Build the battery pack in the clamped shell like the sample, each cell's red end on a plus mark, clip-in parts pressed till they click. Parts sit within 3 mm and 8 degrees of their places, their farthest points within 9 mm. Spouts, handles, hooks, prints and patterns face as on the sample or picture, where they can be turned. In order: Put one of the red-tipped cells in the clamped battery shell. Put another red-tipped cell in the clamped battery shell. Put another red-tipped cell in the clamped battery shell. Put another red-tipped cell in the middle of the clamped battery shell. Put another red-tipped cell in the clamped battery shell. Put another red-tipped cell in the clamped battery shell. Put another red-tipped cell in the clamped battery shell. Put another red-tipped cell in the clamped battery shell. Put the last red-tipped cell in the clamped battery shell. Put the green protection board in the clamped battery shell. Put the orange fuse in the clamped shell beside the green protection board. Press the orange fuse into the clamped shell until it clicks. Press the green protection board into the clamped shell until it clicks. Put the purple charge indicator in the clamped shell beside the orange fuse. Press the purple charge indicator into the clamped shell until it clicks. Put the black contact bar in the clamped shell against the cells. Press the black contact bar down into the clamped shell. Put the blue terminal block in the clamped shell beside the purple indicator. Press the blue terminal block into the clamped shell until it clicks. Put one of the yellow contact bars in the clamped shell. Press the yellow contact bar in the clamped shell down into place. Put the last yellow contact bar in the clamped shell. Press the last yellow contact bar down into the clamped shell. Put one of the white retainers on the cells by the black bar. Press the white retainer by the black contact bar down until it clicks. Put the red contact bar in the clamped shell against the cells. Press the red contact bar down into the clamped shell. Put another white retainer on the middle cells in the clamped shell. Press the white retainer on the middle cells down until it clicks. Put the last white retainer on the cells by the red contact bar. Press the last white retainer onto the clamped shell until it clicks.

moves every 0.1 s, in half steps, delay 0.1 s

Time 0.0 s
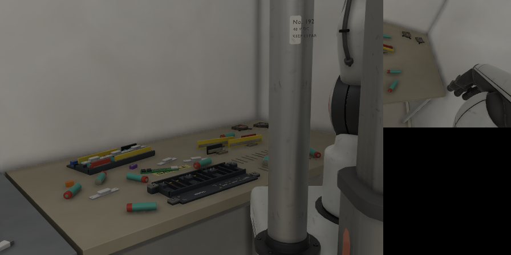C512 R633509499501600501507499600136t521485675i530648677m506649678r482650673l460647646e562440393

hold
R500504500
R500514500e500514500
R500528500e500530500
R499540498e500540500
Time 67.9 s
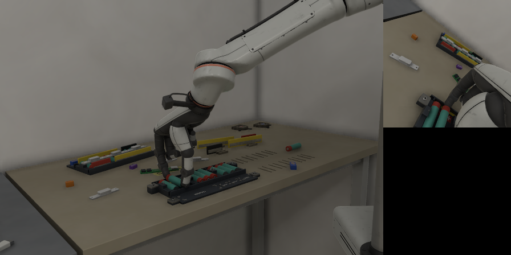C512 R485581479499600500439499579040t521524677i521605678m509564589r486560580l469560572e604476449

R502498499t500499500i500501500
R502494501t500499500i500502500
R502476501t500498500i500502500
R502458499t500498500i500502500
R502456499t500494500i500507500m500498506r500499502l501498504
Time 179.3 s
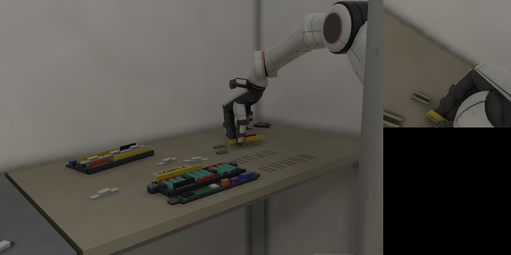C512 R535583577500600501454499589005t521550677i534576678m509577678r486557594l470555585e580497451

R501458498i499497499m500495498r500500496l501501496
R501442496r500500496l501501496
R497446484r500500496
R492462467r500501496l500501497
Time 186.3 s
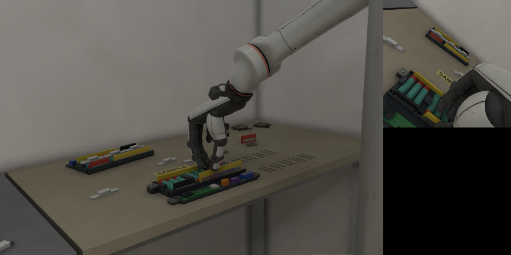C512 R507575485500600506434495575014t522549677i534584678m509584678r486557593l470555584e598472390

R505488503
R518488513498502501500t500506500i500493500m500495500
R532492524494506502500t500506500i500493500m500495500
R541498532492508502500t500505500m500495500
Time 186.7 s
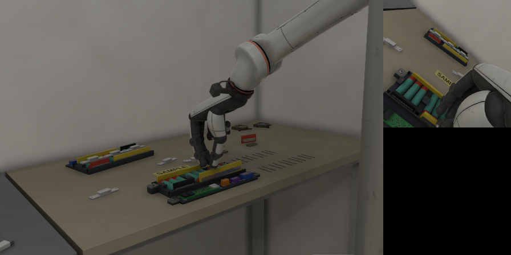C512 R508574486500600506435496576003t522554677i534578679m509579678r486557593l470555584e598472389

R541502534492508500500t500503499i499496499m500498499
R529506521t501514495i498493497m499493497r500500498l500501498
R513506509t502523491i497489495m499489495r500500496l501500496
R502512499t503528488i496487494m499487494r500500496l501501496
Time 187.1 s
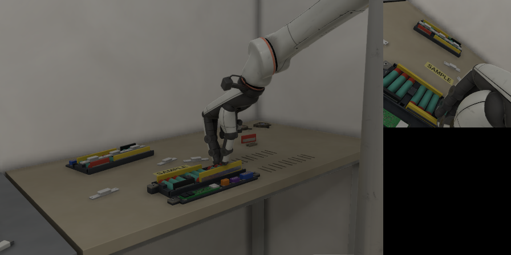C512 R516574492499600500439499579000t522560676i534573678m509575677r486557593l470556584e597472390

R499520496t502520493i497491496m499492496r500500496l501501496
R498526494t501511496i498494498m499496498r500500496l501501496
R500528494t502510497i499494498r500501496
R500530494t501505499i499495499m500498500r500501496l500501497
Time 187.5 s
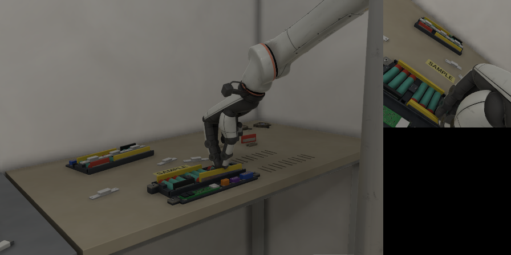C512 R516578492500600501439499579000t521562676i533573678m508573677r486557587l470557579e596472392

R502536493t501503499i499495499m500498499r499502498
R504544493r499501501l500500501
R504550493r500500503l500499503
Rr500499504l500499503
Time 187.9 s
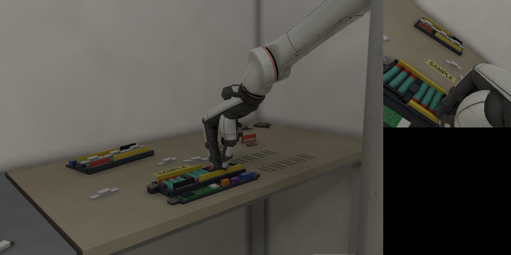C512 R516578492499600502439498579000t520562675i534573679m509574677r486559584l470558576e596472392

R504546493496500499500l501499502
R502526493l501499502
R498504492r500500501
R496490493
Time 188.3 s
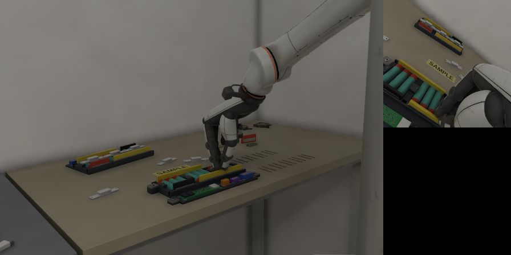C512 R516578492499600501439498579000t520562675i534573679m509574677r486558588l470556580e596472392

R496480495
R500480500i499498498
Rt501506498i499497498
R502498499t501507498m500497499l500501499
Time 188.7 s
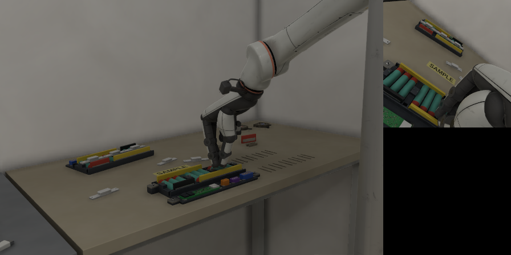C512 R515575491499600500439499579000t521561676i534572678m508573677r486558589l470556580e597472391

Rt501508498r500501499
R500498500
R499494504500502500500t501502499i499500499m500501499r500500501l501500501
R498492513500504500500t500491500i501511501m500509500r500500503l500500502
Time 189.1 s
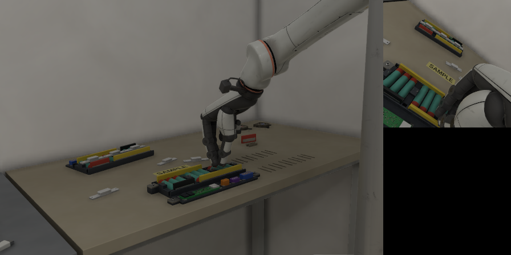C512 R515575491499600500439499579000t521562676i534573678m509574677r486558588l469557580e596472391

R491492532500510500500t500483500i502513500m500513500r500498504l500500502
R483494555500516500500t500484501i500512500m500512501r500500503l500500502
R476496574500520500500t500490501r500500503l500500502
R471498588502524499500r500500502
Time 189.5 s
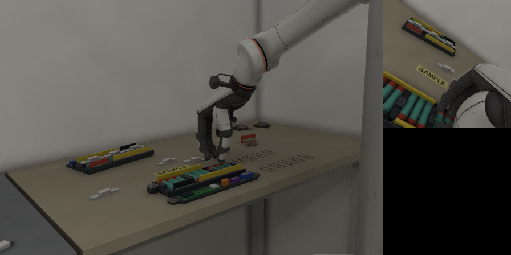C512 R512574500499600500446500584019t521546676i535587678m509587678r486557592l469557582e593472396

R471498594502526499500l501499501
R471502592502524499500l501499501
R471512592502524501500
R470524590504526501500
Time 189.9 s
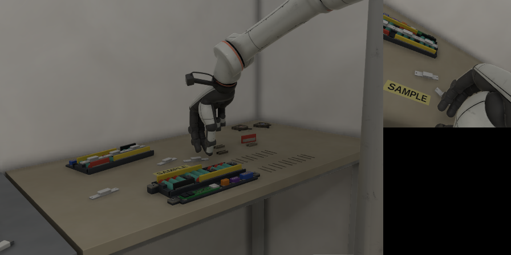C512 R505574520500600499462501593023t521544677i534588678m509588678r486557594l470556584e581476411

R475530580504524501500
R479528564504518501500
R489516541504510501500
R494506521502506501500
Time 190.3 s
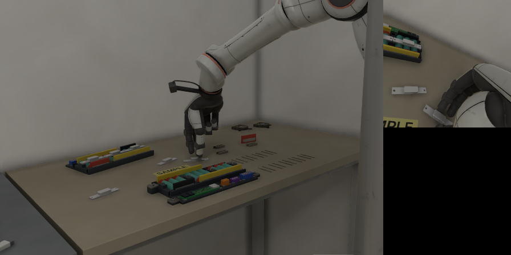C512 R500581536499600499477501597023t521544677i534588678m509588678r486557594l470556584e571483425

hold
hold
R501498498502500499500
hold
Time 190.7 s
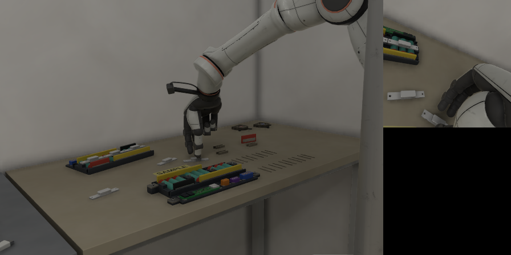C512 R499581538499600500479500598023t521544677i534588678m509588678r486557594l470556584e570484427

hold
hold
hold
R501496498
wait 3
R501504498
R501512498
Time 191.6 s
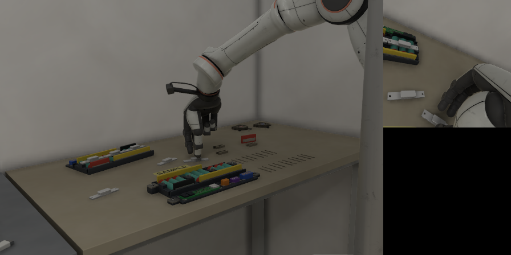C512 R499581538499600500479500598023t521544677i534588678m509588678r486557594l470556584e570484427

R501516498
R501514498
R502510499
R502506499
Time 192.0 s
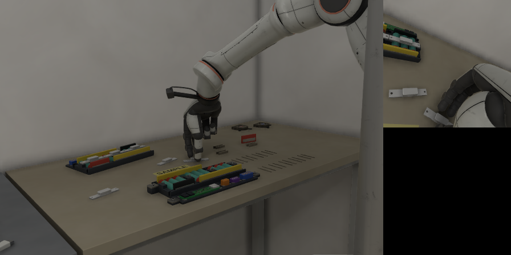C512 R499584538499600500479500598023t521544677i534588678m509588678r486557594l470556584e569485428

R502502499
R501502498
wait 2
Rt500503500i500497500m500497500
Rt500505500i500495500m500495500
Rt500505500i500495500m500495500
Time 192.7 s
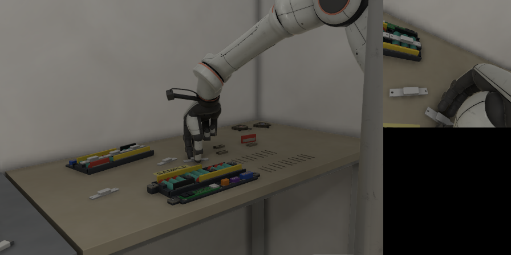C512 R499585538499600500479500598022t521544677i534588678m509588678r486557594l470556584e569485428

R502502499502502499500t500506500i500495500m500495500
Rt501507499i500495500m500495500
Rt501508499i500495500m500495500
Rt501504499i500499500m500499500
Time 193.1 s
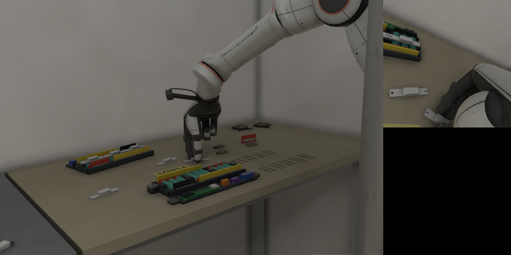C512 R499585538499600500480500598013t521547678i534581678m509581678r486557594l470556584e569485428

Rt501507498i499499499m500499499r500500498l500500499
Rr500500496l500500497
R502496499t501508498i499497499m500498499r500500496l501500496
R502484499r500500496l501501496
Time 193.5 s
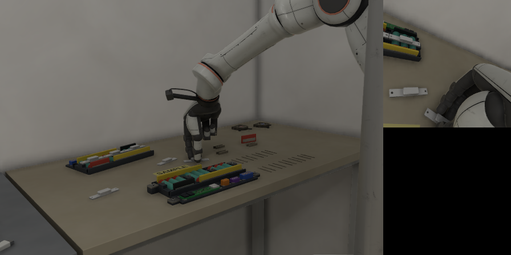C512 R499585538500600500480500598011t521548677i534581678m509581678r486557591l470556582e569485428

R501462496500498500500
R500442487500496500500m500497499r499501497l500501498
R496444464500492500500
R489458441500488500500
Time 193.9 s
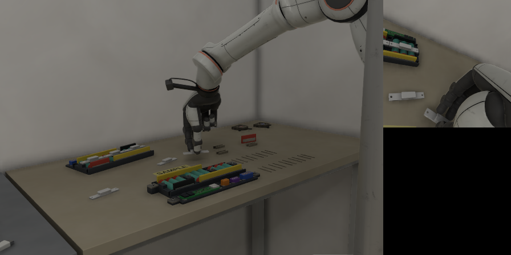C512 R499577536500600500478500597011t521549677i534581678m509581678r486557587l470557578e570483426

R483478420500484500500
R480490404500480500500
R481498397500478500500
R480498395498476501500
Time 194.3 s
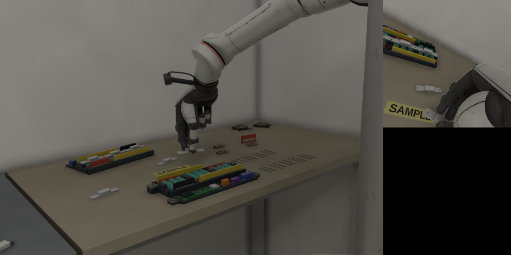C512 R495573518500600501465499594011t521549677i534581678m509581678r486557587l470557578e575478415

R478498396498476501500
R479498398498478501500
R479500398498478501500
R480502404496478501500
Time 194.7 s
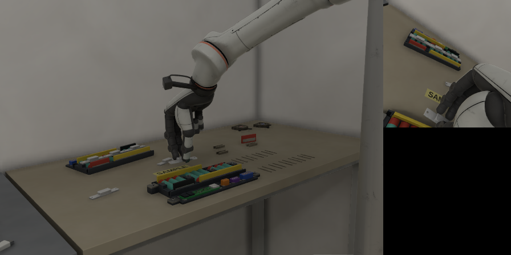C512 R489572495499600502450498586011t521549677i534581678m509581678r486557587l470557578e582474404

R485508419496482501500
R488514439498488501500
R494514466498492501500
R498512486
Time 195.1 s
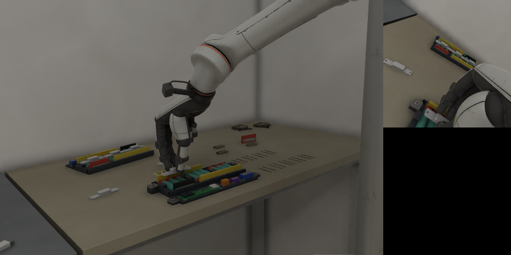C512 R486575480499600502440498580011t521549677i534581678m509581678r486557587l470557578e587473398

hold
hold
R502500499498500501500t500506499r500501499
R502500499
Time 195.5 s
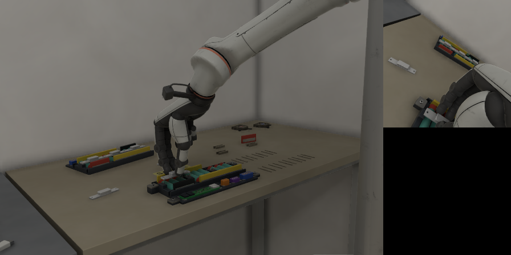C512 R485576479499600501439499579011t521549677i534581678m509581678r486557587l470557578e587473398

hold
hold
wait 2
R502498501
hold
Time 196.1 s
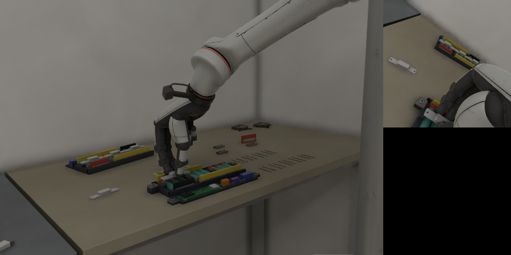C512 R485576479499600500439499579011t521548677i534580678m509581678r486558586l470557578e587473398

hold
hold
R500504500
R498508501502500499500
R498510501
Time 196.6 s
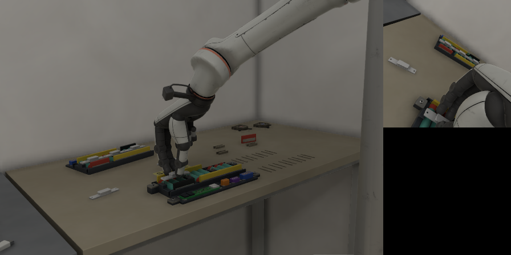C512 R485577479499600500439499579011t521548677i534580678m509581678r486558586l470557578e587473398

R500508500
R502506499
R504504499
hold
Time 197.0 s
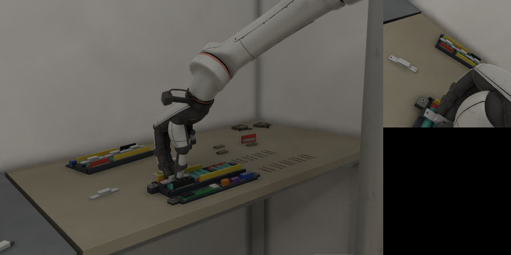C512 R485579479499600501439499579011t521548677i534580678m509581678r486558586l470557578e586473399

R502500499
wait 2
Rt500503499i500499500m500498499
R502498499t501500500i500500501m500499500
Rt500499500i500501500m500501500
Rt500498500i500502499m500502500
R502494499t500498500i500503499m500503500
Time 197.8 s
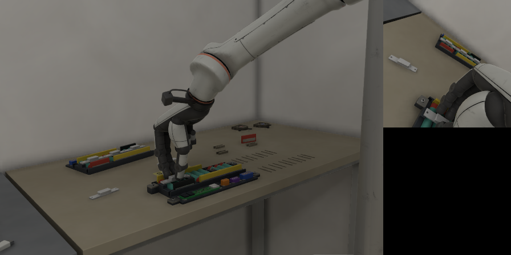C512 R485579479499600501439499579013t521547678i534581679m509581679r486558586l470557578e586473399

R502488499t500497500i500503500m500503500
R502486499t500499500i500503501m500503500r500500502l500499502
R502490499t500501499i500502500r500500503l500498503
Rr500498504l501498504
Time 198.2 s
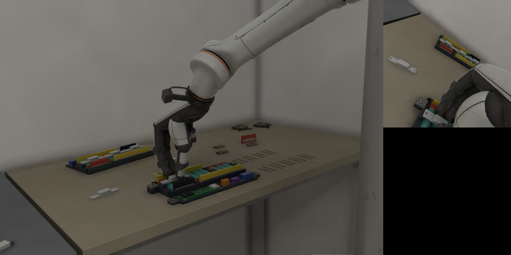C512 R485577479499600501439499579019t521544678i534584678m509585678r486558587l469557578e586473399

R500496500t501502499r500499504l501499503
Rl501500503
R502498499r500500503
Rt500502500i500497500m500496499r500500502
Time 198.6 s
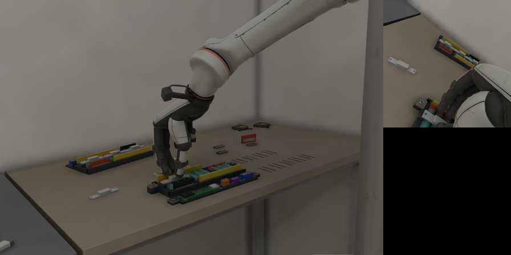C512 R485576479499600501439499579018t521547676i534586678m509586678r486557592l470555583e586473399

R504496499t500504500i500495500m500494499
R504494499498500501500t500504500i500495500m500494500
Rt500504500i500495500m500495500
Rt500504500i500495500m500495500
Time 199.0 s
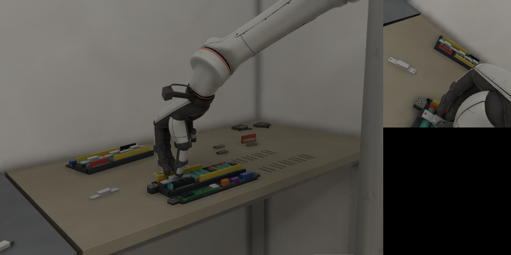C512 R485576479499600501439499579009t522550676i534581678m509580678r486557594l470555584e587473398

Rt500504500i500494500m500495500
Rt500504500i500495500m500496500
Rt500504500
R502500499t500504500
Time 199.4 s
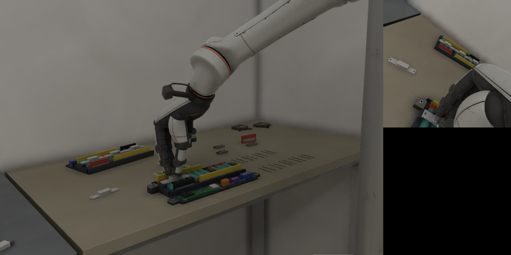C512 R485576479499600500439499579000t522555677i534575678m509574678r486557594l470555584e587473398

R502510499t500502499i499498499m500498499
R504520499t501512496i498493497m499494497r500501498l500501498
R505526496t502524491i497488495m499489495r500500496l501500496
R507534494t503526490i497487495m499488495r500500496l501501496
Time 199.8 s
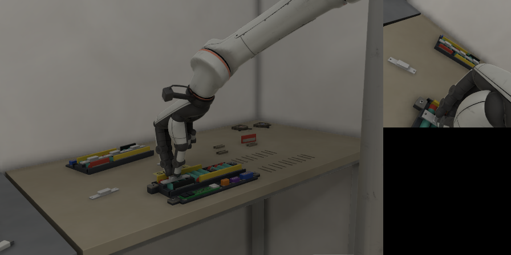C512 R485577480499600501439499579000t522558676i533572678m509572676r486557593l470555584e586473399

R507540496t504532486i496484494m498486494r500500496l501501496
R507544496m498487494r500500496l501501496
Rr500501496
R507540496r500501496l500501497
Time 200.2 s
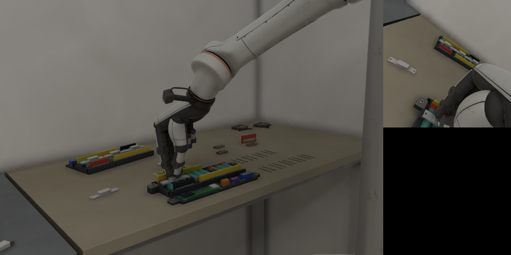C512 R485577480498600501439498579000t522559676i534570677m506566675r486557587l470557578e586473399

R505522496r500501496l500501497
R503504497
R503490497r499501497l500501497
R503480497t503531486
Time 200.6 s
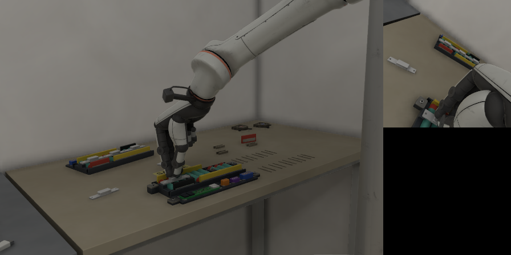C512 R485577480498600500439499580000t522560676i534570678m507566675r486558583l470558575e586473399

R501480498r499502498l500501498
Rt502524490i496490495m500494496l500501500
Rr500502500l500500501
Rt503526489i496489495m500493496
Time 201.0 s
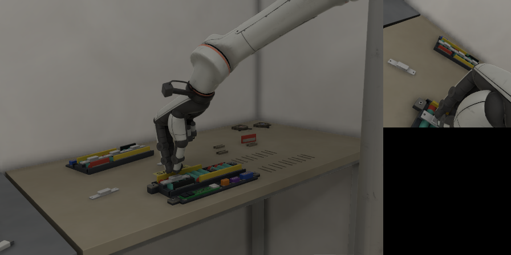C512 R485575479499600500439499579000t522560676i534570678m507567675r486559580l469559572e587473398

R502498501t503530486i495486493m500490494
R506496505t502522490i497492496m500495496r500500502l501499502
R508492512t501501497i500506499m501510500r500497504l500500504
R520490532500502500500t499482501i502515501m501522503r500499507l501498505
